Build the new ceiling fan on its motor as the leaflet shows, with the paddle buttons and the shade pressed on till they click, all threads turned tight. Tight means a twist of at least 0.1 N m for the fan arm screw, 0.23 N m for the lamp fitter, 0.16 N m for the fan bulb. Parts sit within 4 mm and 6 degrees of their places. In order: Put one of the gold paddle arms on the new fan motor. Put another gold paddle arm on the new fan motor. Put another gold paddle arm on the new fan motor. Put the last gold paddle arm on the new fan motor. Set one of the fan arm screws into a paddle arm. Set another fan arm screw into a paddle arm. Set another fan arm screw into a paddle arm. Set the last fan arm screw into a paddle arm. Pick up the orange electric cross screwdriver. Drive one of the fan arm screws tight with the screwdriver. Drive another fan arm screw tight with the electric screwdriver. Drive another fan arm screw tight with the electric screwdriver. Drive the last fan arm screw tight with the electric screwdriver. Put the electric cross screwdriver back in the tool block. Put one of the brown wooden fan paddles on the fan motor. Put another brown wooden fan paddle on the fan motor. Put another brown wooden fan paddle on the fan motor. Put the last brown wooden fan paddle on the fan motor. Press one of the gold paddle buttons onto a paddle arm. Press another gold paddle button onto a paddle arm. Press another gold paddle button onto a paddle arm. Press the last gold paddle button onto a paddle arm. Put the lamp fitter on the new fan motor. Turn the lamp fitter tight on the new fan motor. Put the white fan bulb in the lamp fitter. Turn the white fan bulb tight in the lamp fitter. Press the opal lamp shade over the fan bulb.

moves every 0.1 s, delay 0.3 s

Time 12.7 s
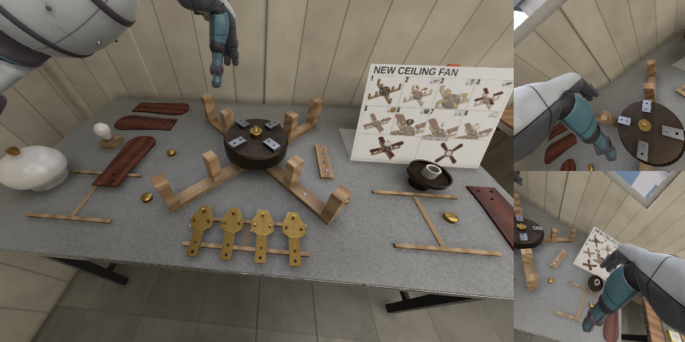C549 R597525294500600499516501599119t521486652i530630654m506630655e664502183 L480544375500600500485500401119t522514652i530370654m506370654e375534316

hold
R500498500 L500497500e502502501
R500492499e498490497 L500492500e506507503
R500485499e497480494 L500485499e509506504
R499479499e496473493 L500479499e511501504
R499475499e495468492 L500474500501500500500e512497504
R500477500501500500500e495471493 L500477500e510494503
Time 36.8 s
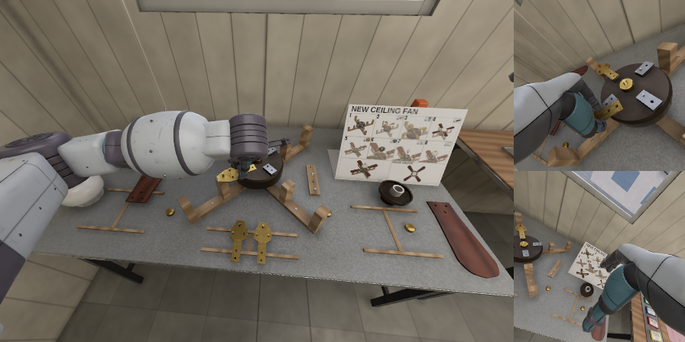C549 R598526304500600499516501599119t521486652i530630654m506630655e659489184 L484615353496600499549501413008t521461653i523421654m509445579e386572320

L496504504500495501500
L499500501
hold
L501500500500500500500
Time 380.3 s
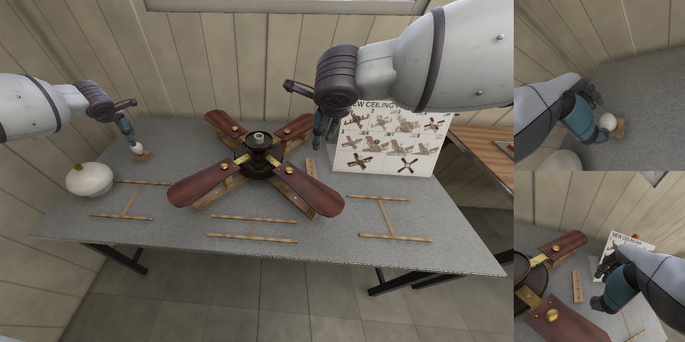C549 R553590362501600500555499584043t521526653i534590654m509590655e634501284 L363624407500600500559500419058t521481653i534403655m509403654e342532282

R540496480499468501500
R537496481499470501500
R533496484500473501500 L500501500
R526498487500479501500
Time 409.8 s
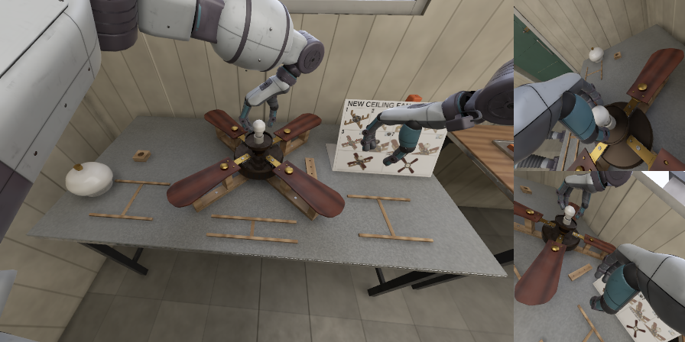C549 R585586344501600500461500592043t521526653i534590654m509590655e667518230 L503596390500600501595500530054t522479654i534405655m509405654e444504337

hold
hold
Lt500498500i500502500m500502500
Lt500494500i500506500m500506500
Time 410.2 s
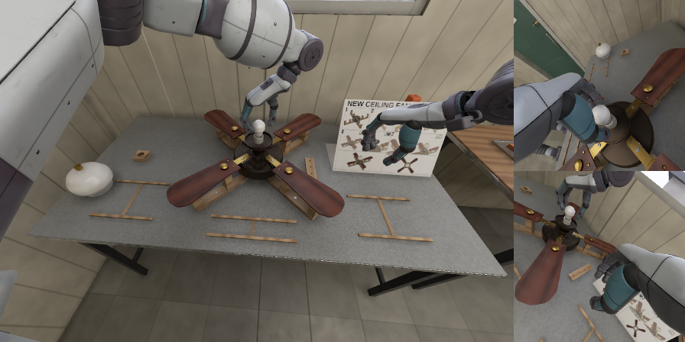C549 R585586344500600501461500592043t521526653i534590654m509590655e666518231 L503596390500600500593500536054t522479654i534405655m509405654e446502337

Lt500491500i500509500m500509500
Lt499490500i500506500m500510500
Lt500498499i500501499m500501499
Lt501491497i499505498m500504497
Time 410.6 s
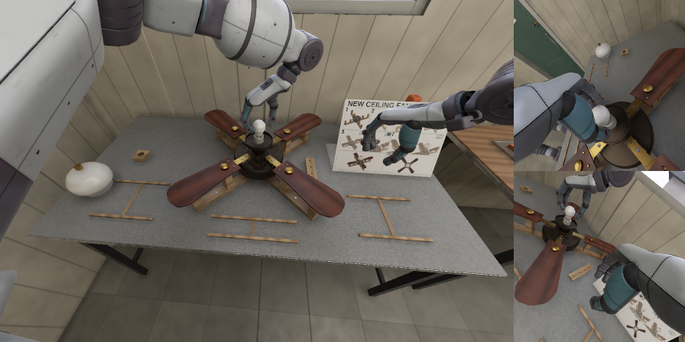C549 R585586344500600500461500592043t521526653i534590654m509590655e666518231 L503596390500600500593500536049t522477654i534407655m509407654e446502337

Lt502479493i499511497m500510495
Lt502474492i498515497m500514495
L500499500500502500500
L500499500500511500500t502474492i498518496m499516495
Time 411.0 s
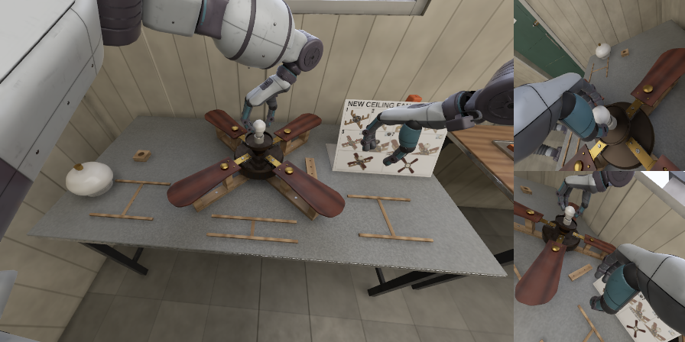C549 R585586344500600500461500592043t521526653i534590654m509590655e667518231 L503596390500600500593500536039t522469653i534410654m509410654e446502337

L501500500500522500500
L501500500501532500500e489485495
L500500500501540500500
L499500500500547500500e474479491
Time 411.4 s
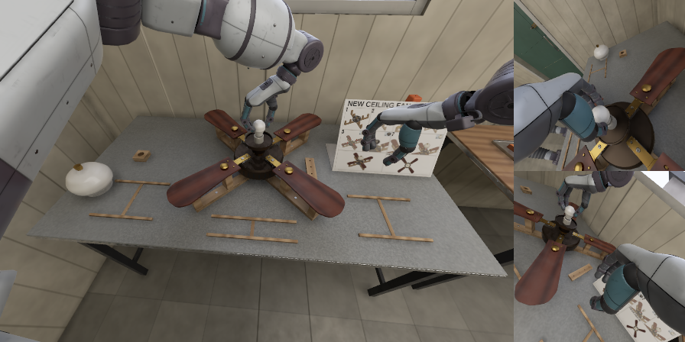C549 R585586344500600500461500592043t521526653i534590654m509590655e666518230 L503596390500600499596500530036t522467652i534411654m509411654e445502336

L499500500500553500500
L499501499500555499500e447497492
L499501500500555499500
L498501500500555499500
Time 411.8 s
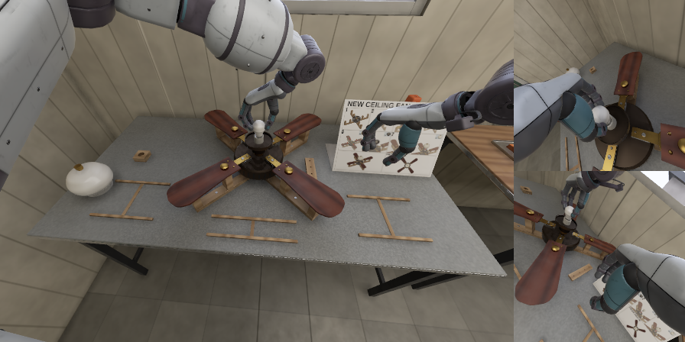C549 R585586344500600500461500592043t521526653i534590654m509590655e666518231 L503596390499600500596500473036t520468652i534412654m508412654e438495334

L498501500500554499500t505472492i498515497m500514496e441502484
L498501500500553499500e444506483
L498501501500552498500e450509483
L498502501500545498500
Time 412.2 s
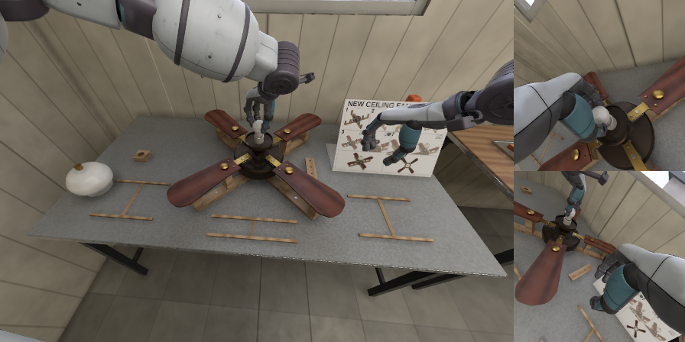C549 R585586344500600501461500592043t521526653i534590654m509590655e667518231 L503596389499600499545500411036t520468652i534413654m508413654e416494330

L499502501500538498500e470510489
L499502501499534499500
L499502501498531499500e485505494
L499502501498528498500t503473492m500513496
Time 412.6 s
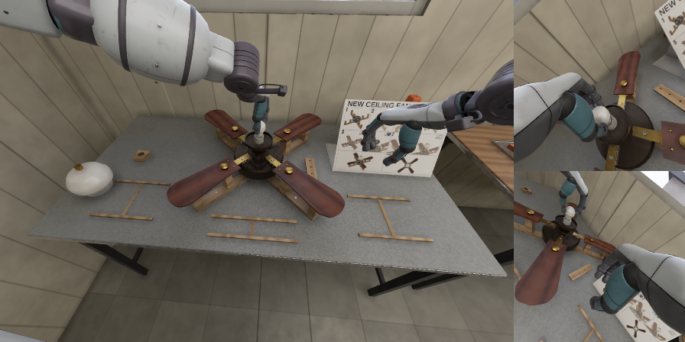C549 R585586344500600501461500592043t521526653i534590654m509590655e667518231 L502596389498600500472500404036t522468653i534412654m508413654e396497323

L500502501499526498500e488519500
L500502501499525499500e485536503
L500501501499526499500e484550505
L500501501499528499500e488555507
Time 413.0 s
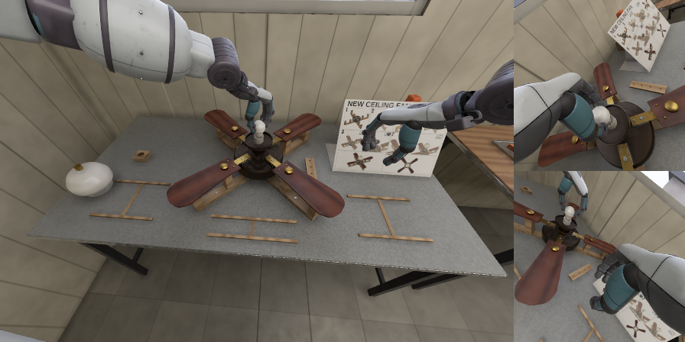C549 R585586344500600501461500592043t521526653i534590654m509590655e666518231 L501596389499600500431500428036t522468653i533412654m508413654e389500320

L501502501499529499500e495555507
L501502500499530500500t502474493i499514497m500512496e504549509
L501502501498534500500
L501502501498538500500
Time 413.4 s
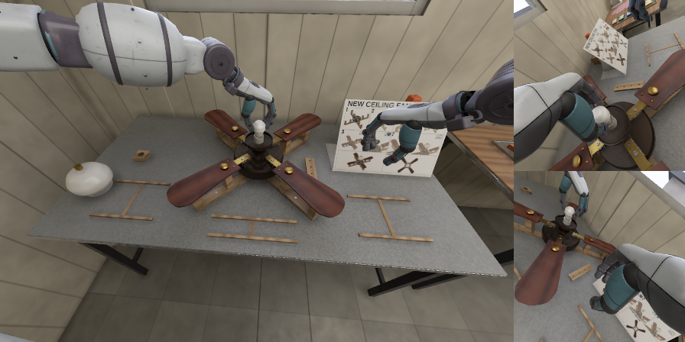C549 R585586344500600501461500592043t521526653i534590654m509590655e667518230 L501596390500600501408500460036t522469653i534412654m508413654e383517322

L501501501499541500500t502475493i498513497e534517519
L501502501499547501500m500511496
L502502501499552501500t502476493e555508524
L502501501499550501500
